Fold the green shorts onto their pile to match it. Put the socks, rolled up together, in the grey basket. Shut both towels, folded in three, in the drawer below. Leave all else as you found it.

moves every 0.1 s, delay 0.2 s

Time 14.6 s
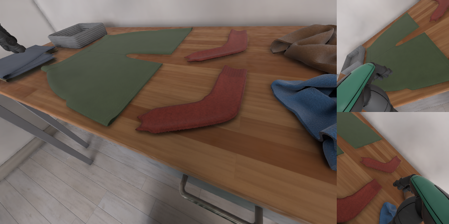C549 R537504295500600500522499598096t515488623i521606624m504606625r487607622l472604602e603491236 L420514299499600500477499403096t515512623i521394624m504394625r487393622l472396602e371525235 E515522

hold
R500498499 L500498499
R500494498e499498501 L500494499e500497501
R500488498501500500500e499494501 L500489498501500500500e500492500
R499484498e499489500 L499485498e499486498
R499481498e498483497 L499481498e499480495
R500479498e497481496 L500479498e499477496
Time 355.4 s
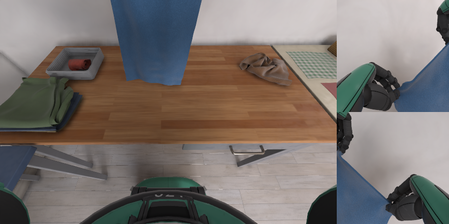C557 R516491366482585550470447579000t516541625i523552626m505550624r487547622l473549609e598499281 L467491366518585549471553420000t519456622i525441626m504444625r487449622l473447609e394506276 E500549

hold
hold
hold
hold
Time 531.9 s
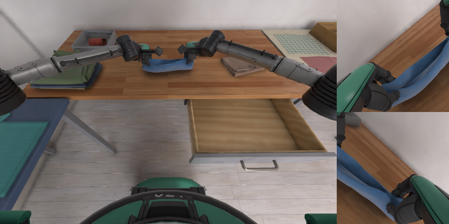C557 R522593391491597523476475594003t517542622i519561626m504559625r488554622l473554609e589544292 L475595385506597525491525404002t518457622i524441626m504441626r488448621l472447609e408541291 E500549

R500486485 L501486487499501500500
R500485484499501500500 L502485485
R500484483499501500500i501478491m501489495r500498500 L501485484499502501500
R501485482 L501486484
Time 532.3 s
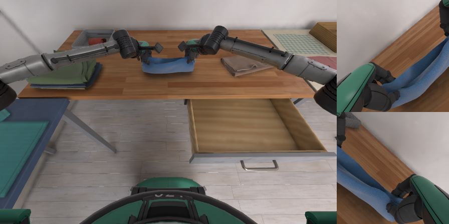C557 R522588385491597523477476594003t517542623i519561626m504559626r488554622l473554609e593541290 L476590380506597524490524404002t518457623i524441626m504441626r488448621l472447609e405539290 E500549

R500487482499501500500t502527486 L501487484498501500500
R500488481 L501487483498501500500
R500489481499501499500r500499499 L500488482499502500500
R499489481498501499500 L501489482499502500500
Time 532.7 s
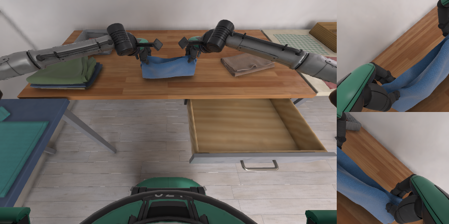C557 R522582377491597522479477595003t518542623i521561626m505559626r488553623l473554609e598540288 L476584373506597522488523403002t518458623i524441626m504441626r488448621l472447609e401537287 E500549

R499489480498501500500 L500489482498501500500e492492495
R499489479498501500500e509492494 L500490481e492491495
R500490479 L500491480499501500500
R500491479499501500500 L501491480499501500500
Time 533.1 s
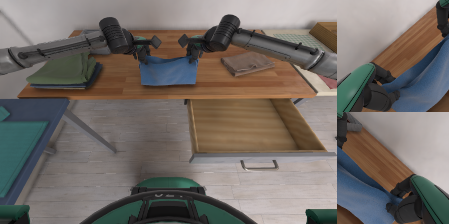C557 R522577368492598520480479596003t518542623i521561626m505559626r487553622l473554609e602537285 L476579365507598520486521403002t518458623i524441626m504441626r488448621l472447609e397534284 E500549

R500493478499501500500 L500493480498501500500
R499495478498501500500 L500495479
R500497478 L500497479
R500498478 L500498479499500501500
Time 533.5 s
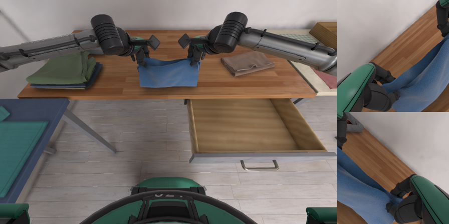C557 R522574359493598519482480596003t518542623i521561626m505559626r487553622l473554609e605536282 L476576357507598519485520403002t518458623i524441626m504441626r488448621l472447609e394533281 E500549

R500499478499500499500 L500499478498500501500
R499499478 L501499478
R499499480499500500500e506496494 L501499479
R500499482 L500499482
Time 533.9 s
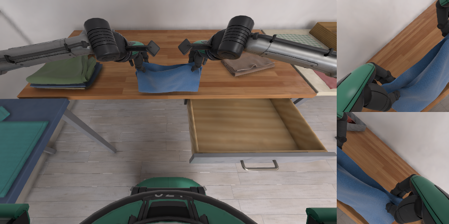C557 R522574349494598518482481596003t518542623i521561626m505559626r487553622l473554609e608536279 L476576347506598517485518403002t518458623i524441626m504441626r488448621l472447609e391533279 E500549

R500499486499500500500 L500500486
R500500491 L500500490499500500500
R500500496
R500500499
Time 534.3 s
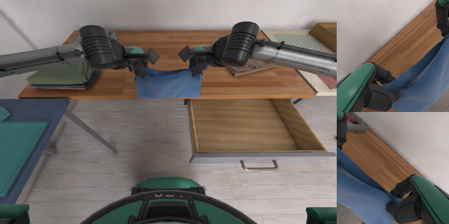C557 R522574344493598517482482597003t518542623i521561626m505559626r487553622l473554609e610535278 L476576342506598517485518403002t518458623i524441626m504441626r488448621l472447609e389533277 E500549

hold
hold
hold
hold
